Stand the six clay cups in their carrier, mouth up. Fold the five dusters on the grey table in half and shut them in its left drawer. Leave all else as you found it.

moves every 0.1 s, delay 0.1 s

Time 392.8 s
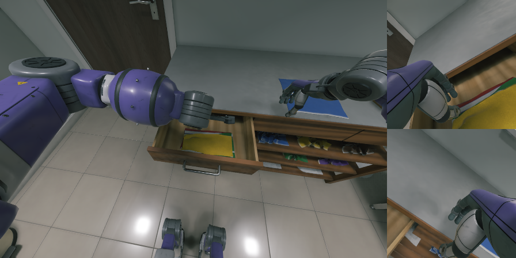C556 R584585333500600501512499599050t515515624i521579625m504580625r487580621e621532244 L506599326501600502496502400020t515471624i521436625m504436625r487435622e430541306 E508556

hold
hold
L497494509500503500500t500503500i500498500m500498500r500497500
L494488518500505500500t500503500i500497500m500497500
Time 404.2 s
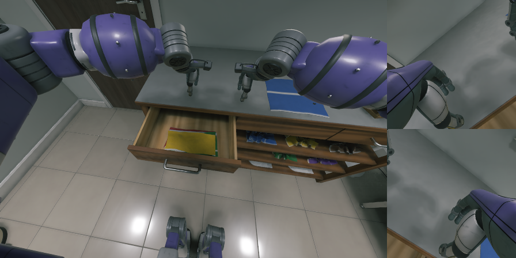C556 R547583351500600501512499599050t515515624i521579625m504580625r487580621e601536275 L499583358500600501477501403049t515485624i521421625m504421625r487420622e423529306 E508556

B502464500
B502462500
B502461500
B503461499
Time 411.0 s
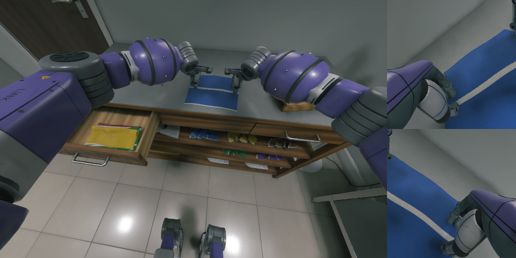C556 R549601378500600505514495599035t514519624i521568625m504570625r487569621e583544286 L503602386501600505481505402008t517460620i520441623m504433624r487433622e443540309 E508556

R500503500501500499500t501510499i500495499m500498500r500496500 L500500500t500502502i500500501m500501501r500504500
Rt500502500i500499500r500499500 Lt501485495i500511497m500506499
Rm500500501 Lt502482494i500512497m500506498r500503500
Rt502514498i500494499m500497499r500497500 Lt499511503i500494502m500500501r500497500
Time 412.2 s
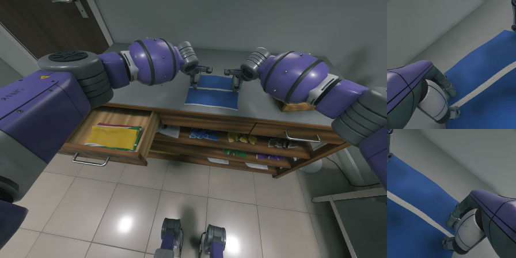C556 R549601378501600506514494599020t515528624i521562625m504564625r487563622e583545286 L503601386501600506481506402022t515471624i521435626m504435625r487434622e442540309 E508556

R500490500t500497501i500504500m500503500r500504500 L500490500i500496500m500496500r500497500
R499494498499500501500t500491500i500509500m500509500r500509500 L500494499t500506500i500491500m500491500r500491500
R499496497498500501500t500498500i500502500m500502500r500502500 L500496498499500500500t500501500i500497500m500497500r500497500
R500499497498500500500t500495500i500505500m500505500r500505500 L500498497498500501500t500505500i500494500m500494500r500494500
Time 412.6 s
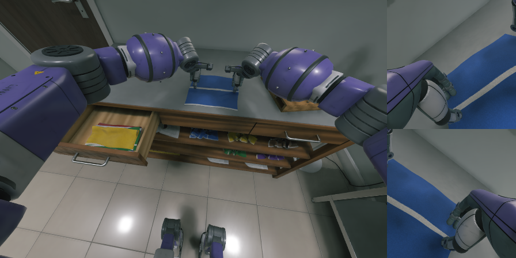C556 R549598378501600506514494599029t515525625i521569626m504569626r487570622e584543286 L503598386501600506481506402031t515477625i521431626m504431625r487430622e442538310 E508556

R500498497498500500500t500499500i500502500m500501500r500501500 L499498497497500501500t500501500i500498500m500498500r500498500
R500499496498500500500t500493500i500508500m500507500r500507500 L499499497t500507500i500493500m500493500r500493500
R500498497498500500500t500488500i500511500m500511500r500511500 L500499498498500500500t500511500i500489500m500489500r500489500
Rt500484500i500515500m500516500r500514500 L500499498t500516500i500485500m500485500r500486500
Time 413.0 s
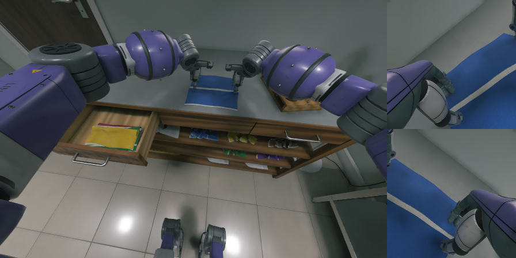C556 R549597376500600503514497599038t515521625i521574626m504574626r487574622e584543286 L503597384501600503481503402041t515481625i521425626m504425625r487425622e441537310 E508556

Rt500486500i500513500m500514500r500514500 Lt500513500i500487500m500487500r500487500
hold
hold
hold
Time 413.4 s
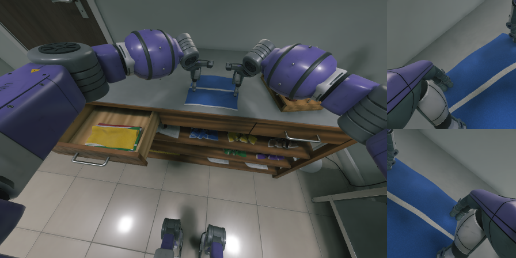C556 R549597376501600502514498599072t515504625i521590626m504591626r487591622e584542286 L503597384501600502481502402073t515497625i521409626m504409626r487409622e441537310 E508556

hold
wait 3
R500502500 L500502500
R500507500 L500507500
R500511500 L500511500
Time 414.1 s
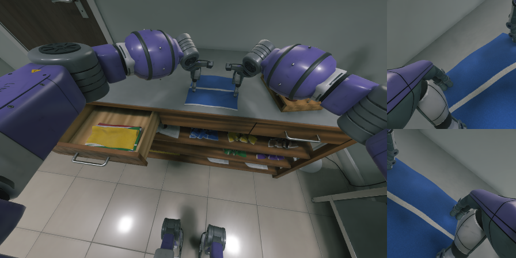C556 R549598376501600502514498599074t515502625i521591626m504592626r487592622e584542286 L503597384501600502481502402075t515498625i521409626m504408626r487408622e441537310 E508556

R500510500 L500510500
R500507500 L500507500
R500504500 L500505500
R500504500 L500505500
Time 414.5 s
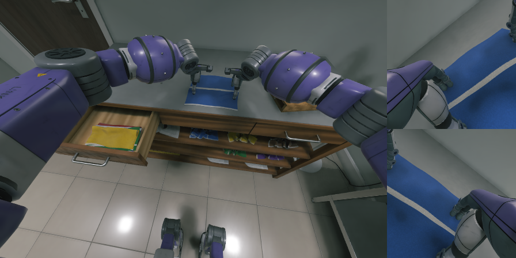C556 R548601376501600502514498599074t515502625i521591626m504592626r487592622e584544286 L503601384501600502481502402075t515498625i521409626m504408626r487408622e442539309 E508556

Rr500498500
Rt500505500i500498500m500498499r500494500 Lr500502500
Rt500509500i500495500m500497499 Lt500494500i500503500m500502500r500505500
Rt500510500i500495500 Lt501488500i500506500m500504499
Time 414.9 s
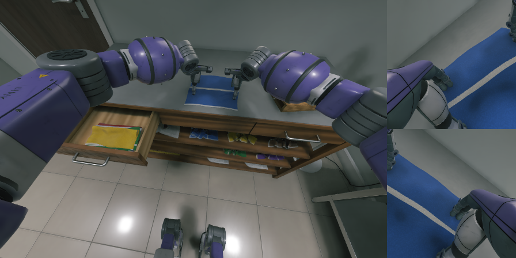C556 R548601376500600502514498599073t515503625i521590626m504591625r487588622e584545286 L503602384501600502481502402075t515498625i521409626m504408626r487409622e442540310 E508556

Rt501513500i500494500m500496500r500497500 Lt501482500i500509500m500506499
Rt501520499i500491500m500493500r500497500 Lt502471497i500515499m500510499r500504500
Rt501515499i500494500r500496500 Lt502476497r500505500
Rt501513499i500495499m500495500r500494500 Lt500502500i500501500m500501501r500502500
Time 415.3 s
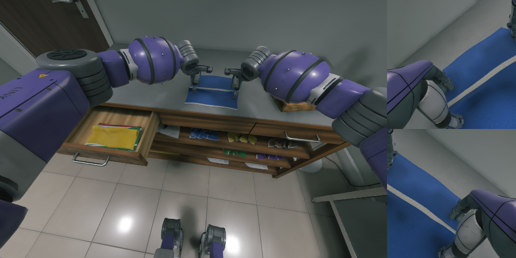C556 R548601376500600501514499599056t515512625i521580626m504584625r487584622e584545287 L503602384500600501481501402044t516478624i521423625m504417624r487415622e442540310 E508556

Rt500495500i500506500m500502501r500502500 Lt499520501i500490500m500496501r500499500
Rt500492500 Lt499524501i500488500
Rt500491500m500503500 Lt499521500i500493500
Rt500492500m500502500 Lt500516499i500499500
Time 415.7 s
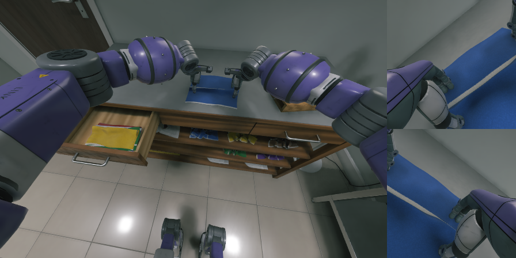C556 R548601376500600502514498599057t515512624i521584626m504584626r487585622e583545286 L503602384501600502481502402059t515489624i521415625m504415625r487415622e442540309 E508556

Rt500492500m500502500 L500502499t500512499
R500500500t500492500m500501500 L500500500t500507499
Lt500501500
Lt500492501
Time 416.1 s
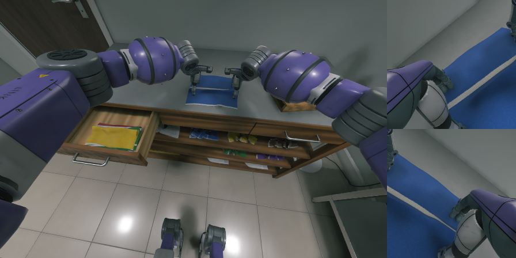C556 R549601376500600502514498599065t515506624i521585626m504586625r487585622e583545286 L503602384500600502481502402073t515502623i521415625m504414625r487415622e442540309 E508556

Rt500501500 Lt500490501
Rt500503500
R500501500 Lt501490501i500507500m500504500r500504500
R500502499t500503500 L500502500t501481499i500513499m500508499r500507500
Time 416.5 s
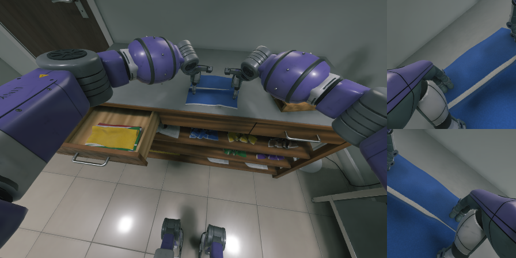C556 R548601376501600502514498599065t515505624i521585626m504586625r487585622e583545286 L503602384501600502481502402065t515494624i521415625m504414625r487415622e442540309 E508556

R500503499t500504500 Lt502470496i500518498m500511498r500507500
Lt502471495i500516498m500510499r500507500
L500503501t500510500i500490501m500495501r500496500
Rt500504500
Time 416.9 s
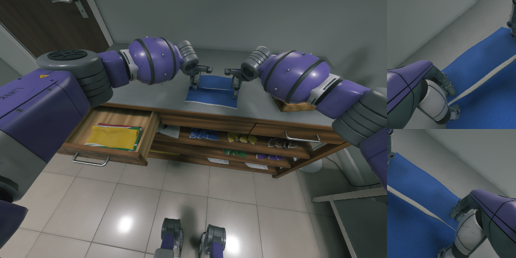C556 R548601376500600502514498599064t515506624i521585626m504586625r487585622e584545286 L503602384501600502481502402021t517466621i521434624m504426624r487423622e442540309 E508556

Li500485501m500490501
Rm500499500 Lt499513501i500494500m500494501
Rt500505501 Lt499511500i500498500
Lt499511500
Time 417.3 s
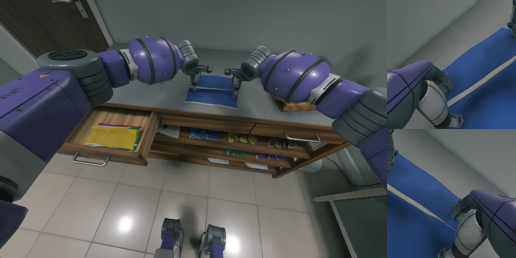C556 R548601376500600502514498599064t515506624i521585626m504586625r487585622e584545286 L503602384501600502481502402054t515485624i521417625m504416625r487417622e443540310 E508556

Rt500506500 Lt500509500i500501500
Lm500499500
R500503501
Rt501506500 Lt500503501
hold
Rt501507500 Lt500502500m501500500
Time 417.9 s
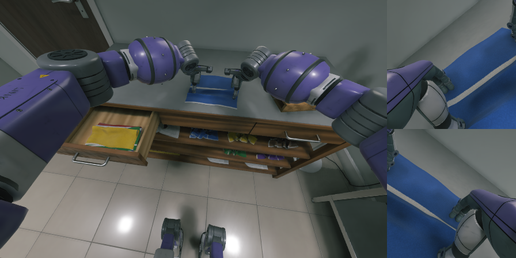C556 R548601376500600501514499599064t515507624i521585626m504585625r487585622e583545286 L503602384501600502481502402060t515492625i521418625m504416625r487417622e443540310 E508556

Lm500502500
Lt501501500
Rt501507500
Lt501500500
Rt501508500
Lt501499500
hold
hold
Lt501498500m500502499
hold
Lt501497500m500501500
hold
Rt502507500 Lt501497500m500499500
Lm500499500
Lt501496500
hold
hold
hold
Lt502495500
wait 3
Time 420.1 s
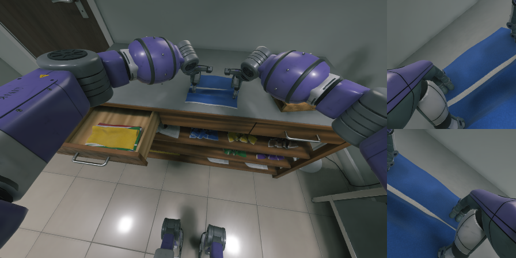C556 R548601376500600501514499599062t515509625i521585626m504585625r487585622e584545286 L503602384500600501481501402057t515490624i521418625m504418625r487417622e443540310 E508556

Lt502494500
Rt502506501
hold
hold
hold
Lt502494500
Rt502505500 Lt502493500
Rt502505499
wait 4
Lt502493500
Rt501504500
Lt500497500i500501500r500505500
Rm500501500 Lt501487499i500507500m500503500r500506500
Lt501476496i500513499m500507499
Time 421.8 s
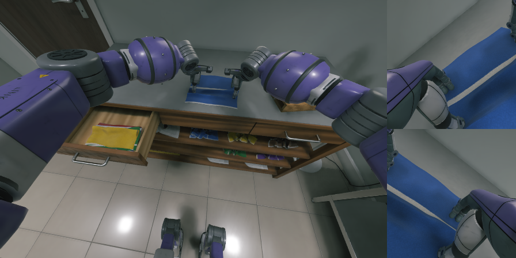C556 R548601376500600502514498599061t515509624i521585626m504585625r487585622e584545286 L503602384500600501481501402056t515489624i521419625m504418625r487420622e443540310 E508556

Lt502468494i500516498m500509499r500503500
Lt502478495i500512498m500509499r500506500
Lt500495499i500506499m500508499r500508500
Lt499505502i500501500m500507500r500509500
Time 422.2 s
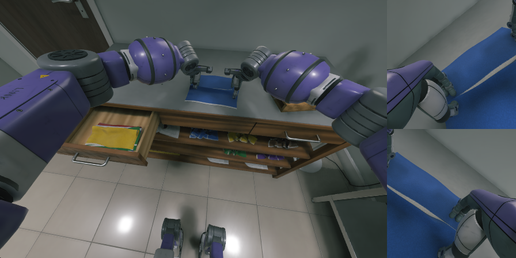C556 R548601376500600501514499599062t515509624i521585626m504585625r487585622e583545286 L503602384501600502481502402014t517460619i521436623m504426624r487426622e443540309 E508556

Rt501504501 Lt499508503i500499501r500507500
Lt499507503i500498502
Lt500506502i500498501r500503500
Lt500504501m500503500
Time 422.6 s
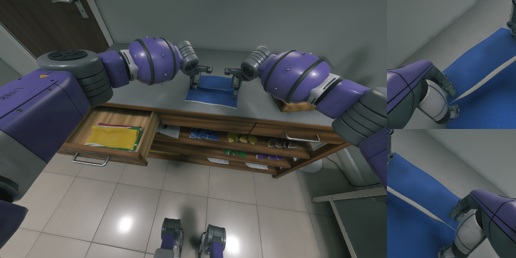C556 R548601376500600501514499599062t515509625i521585626m504586625r487585622e583545286 L503602384501600502481502402021t515468623i521435625m504430625r487435622e442540310 E508556

Lt500503501r500502500
hold
Rt501503500 Lt500504501
hold
Rt501503499 Li500499501
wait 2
Rm500499500 Lm500500501r500501500
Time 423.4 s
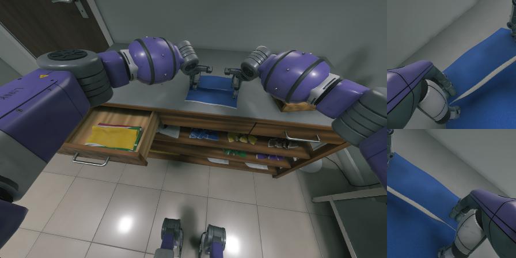C556 R548601376500600501514499599062t515508624i521585626m504586625r487585622e583545286 L503602384501600502481502402022t515470623i521434625m504432625r487437622e442540310 E508556

hold
hold
hold
hold
Rt501503501
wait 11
Rt501503500
hold
hold
hold
hold
hold
hold
Rt501502499
hold
hold
hold
hold
Rt501503501m500501500
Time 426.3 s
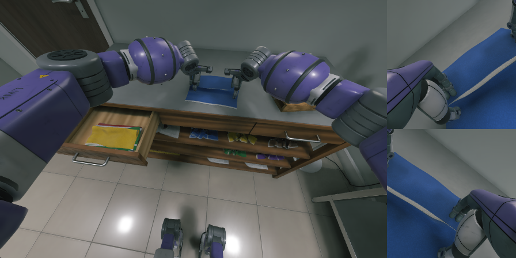C556 R548601376500600502514498599062t515508624i521585626m504585625r487585622e583545286 L503602384501600502481502402023t515471623i521434625m504432625r487438622e442540310 E508556

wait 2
Lt500503501r500499500
Lt500507501i500495500m500496500r500493500
Lt500510501i500491500m500493500r500490500
Lt500512501i500491500m500492500r500490500
L500502500t499513501i500493500m500493500r500491500
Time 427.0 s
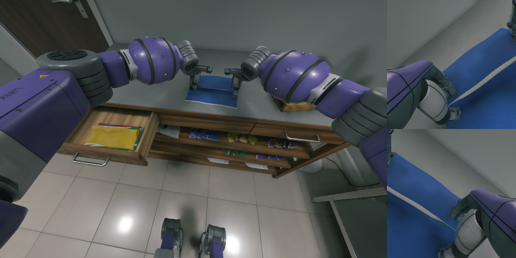C556 R548601376500600501514499599062t515508624i521585626m504586625r487585622e583545286 L503602384501600502481502402028t515472624i521430625m504429625r487432622e442540310 E508556

Lt499512500i500497500m500495500
Lt500512500m500498500
Lt500511500m500501500
hold
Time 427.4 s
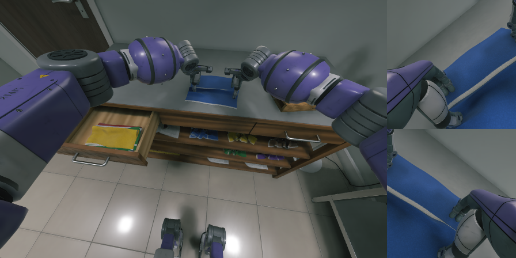C556 R548601376500600501514499599062t515508624i521585626m504586625r487585622e583545286 L503602384501600502481502402043t515481624i521423625m504423625r487423622e443540310 E508556

Lt500507501
Lt500498501i500502500r500505500
Lt501491500i500504500m500501500
Lt501486498i500507499m500502499
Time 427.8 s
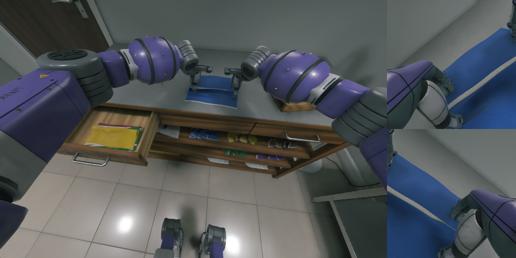C556 R548601376500600501514499599062t515508624i521585626m504586625r487585622e583545286 L503602384501600502481502402045t515484624i521424625m504424625r487425622e443540310 E508556

Lt501487498m500503499r500502500
Lt501492499m500502500r500503500
Lt500498500r500503500
Lt500501501i500500501m500501501r500503500
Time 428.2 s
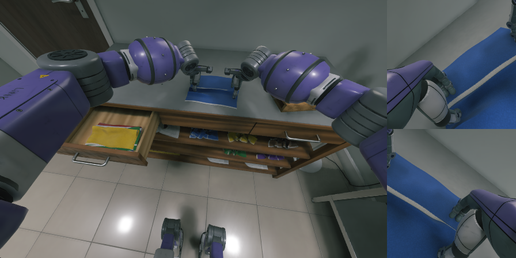C556 R548601376500600501514499599062t515508624i521585626m504586625r487585622e583545286 L503602384500600501481502402031t515474623i521430624m504426624r487429622e442540310 E508556

Li500499501r500502500
Lt500502501r500502500
Lt500501500m500502500r500502500
Lr500502500
hold
Lt500502501
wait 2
Lm500501500r500501500
Li500501500
hold
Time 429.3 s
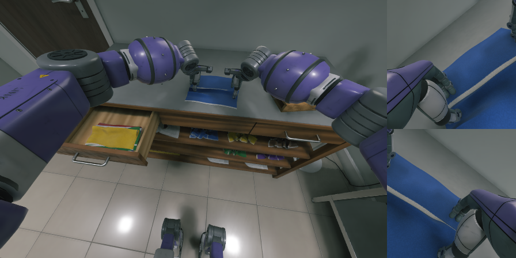C556 R548601376500600501514499599062t515508624i521585626m504586625r487585622e583545286 L503602384501600502481502402030t515475624i521430625m504429625r487435622e442540310 E508556

Lt500501500
Rt501502500
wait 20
Lt500502500
Lt500503500i500498500m500499500r500496500
Lt500505500i500496500m500498500r500492500
Lt500505501m500497500r500492500
Rt501502501 Lt500506501i500496500
Lt500506501i500497500
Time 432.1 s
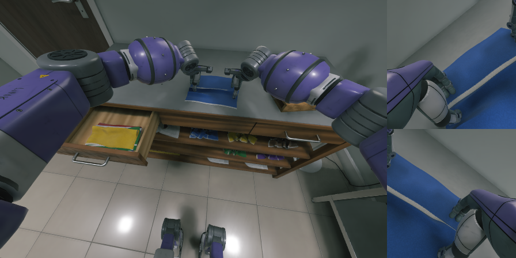C556 R548601376500600501514499599062t515508624i521585626m504586625r487585622e583545286 L503602384501600502481502402033t515476623i521428625m504428625r487428622e442540310 E508556

Lt500507501
Rt501502500 Li500500501
Lt499508501i500501500
Lt499508501
Lt499508501
hold
Lt500508501
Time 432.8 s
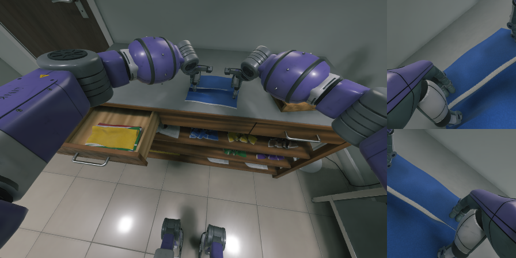C556 R548601376500600501514499599062t515508625i521585626m504586625r487585622e583545286 L503602384501600502481502402038t515480624i521426625m504426625r487426622e443540310 E508556

Lt500508501
Rt501502499 Lt500508501
hold
Lt500508500
Rm500499500
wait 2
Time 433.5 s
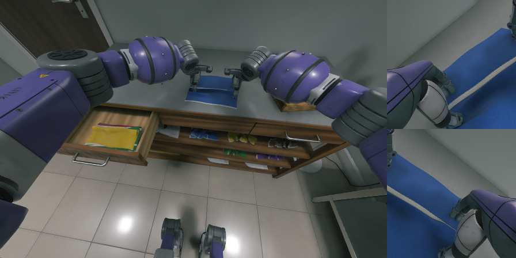C556 R548602376500600502514498599063t515508624i521585626m504586625r487585622e583545286 L503602384501600502481502402041t515482624i521426625m504426625r487426622e443540310 E508556

Rt501503501 Lt500499500i500501500r500504500
Lt501492499i500504499m500502500r500505500
Lt501487498i500506499m500503499
Li500505499
Lt501493499m500502500r500502500
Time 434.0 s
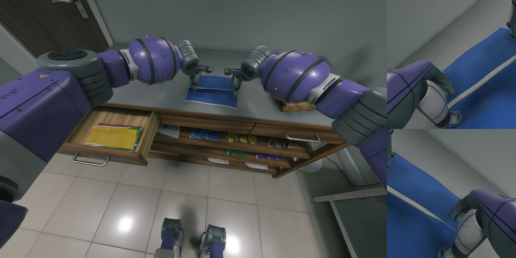C556 R548601376500600502514498599062t515509624i521585626m504585625r487585622e583545286 L503602384500600501481501402031t515475623i521431624m504428624r487431622e443540310 E508556

Lt500499500r500503500
Lt500501501i500499501
Lt500502501r500502500
hold
Lm500501500r500502500
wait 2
Lt500503500
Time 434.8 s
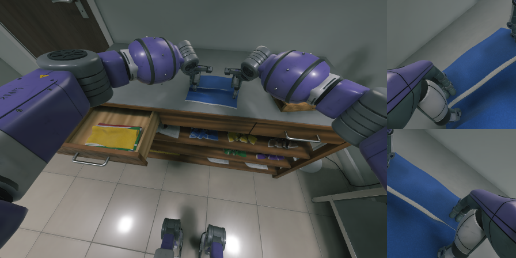C556 R548601376500600501514499599062t515508625i521585626m504585625r487585622e583545286 L503602384501600502481502402027t515473624i521432625m504430625r487436622e442540310 E508556

Lt500503501
hold
hold
Rt501502500
Lr500501500
hold
hold
hold
hold
hold
hold
hold
hold
hold
hold
hold
hold
hold
hold
R500502500
R500501500
hold
hold
hold
hold
hold
hold
hold
hold
hold
hold
Rt500501500
hold
hold
hold
hold
hold
hold
hold
hold
Rt501500500
hold
hold
hold
hold
hold
hold
hold
hold
hold
hold
hold
hold
hold
hold
hold
hold
hold
Rt500499500
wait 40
Rt500499501
hold
hold
Rt500499500
hold
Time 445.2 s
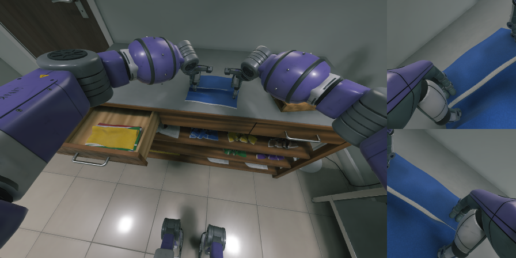C556 R548601376500600502514498599062t515509625i521585626m504585625r487585622e584545286 L503602384501600502481502402028t515473624i521432625m504430625r487437622e442540309 E508556

hold
Rt500499499
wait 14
Rt500499501
hold
R500502500
Rt500499500
hold
hold
hold
hold
hold
hold
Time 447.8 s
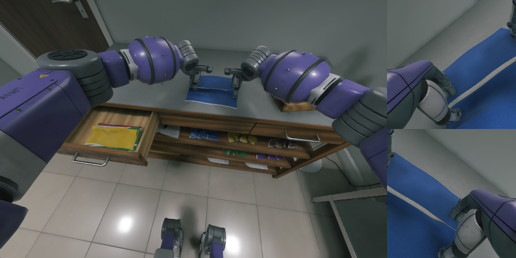C556 R548601376500600501514498599062t515508624i521585626m504585625r487585622e584545286 L503602384501600502481502402028t515473624i521432625m504430625r487437622e443540309 E508556

Rt500498499
hold
hold
hold
hold
Rm500501500
hold
hold
Rt500499501
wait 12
Rt501498499
hold
hold
hold
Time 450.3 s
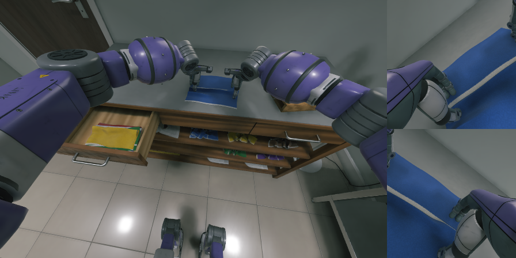C556 R548601376500600502514498599062t515508624i521585626m504586625r487585622e584545286 L503602384501600502481502402028t515473624i521432625m504430625r487437622e443540309 E508556

hold
hold
Rt500499501
Rm500499501
hold
hold
hold
Rm500500499
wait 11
Rt500498499
hold
hold
R500499500t500497500i500502500m500502500r500502500
R500496500t500494500i500504499m500504500r500505500
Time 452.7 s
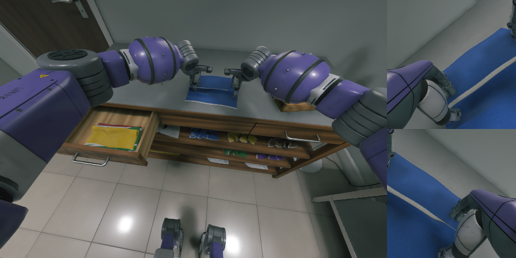C556 R548601376500600502514498599062t515508624i521585626m504585625r487585622e584545286 L503602384501600502481502402028t515473624i521432625m504430625r487437622e442540309 E508556

R500495500t500494500
R500496500t500498500i500502500
R500498500
Rt500502500
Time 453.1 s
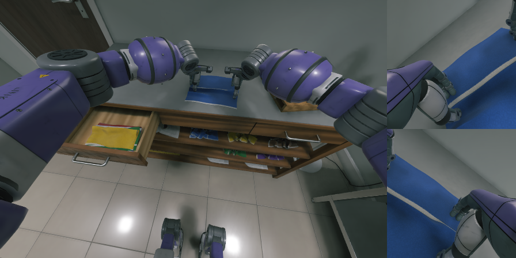C556 R548600376501600502514498599071t515503624i521589625m504589625r487590622e584544286 L503602384501600502481502402028t515473624i521432625m504430625r487437622e442540309 E508556

hold
Rt500507501i500495500m500495501r500495500
Rt500507501
Ri500495500m500495500r500495500
Rt500504500i500498500m500499500r500497500
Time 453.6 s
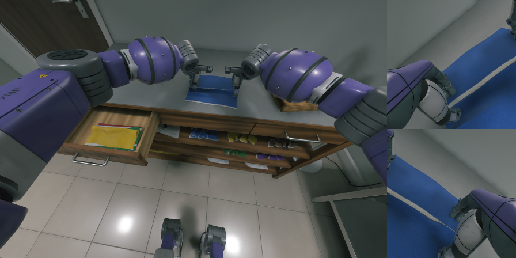C556 R548600376501600502514498599062t515509625i521585625m504585626r487586622e584544286 L503602384501600502481502402028t515473624i521432625m504430625r487437622e442540309 E508556

Rt501513499i500493500m500497499
Rt500500499i500499500m500499500
Rt500497500
hold
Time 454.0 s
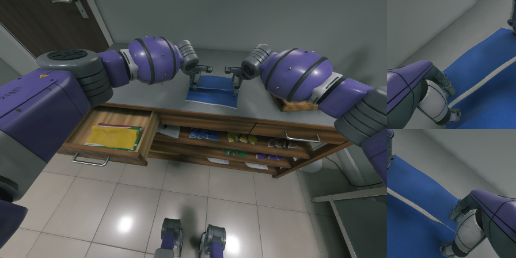C556 R548600376501600502514498599049t515517624i521580625m504582625r487584622e584544286 L503602384501600502481502402028t515473624i521432625m504430625r487437622e442540309 E508556

hold
hold
R501501503t500503500i500497500m500497500r500497500
R501502505t500504500i500498500m500499500r500496500
R500505504t501513498i500493499m500496499
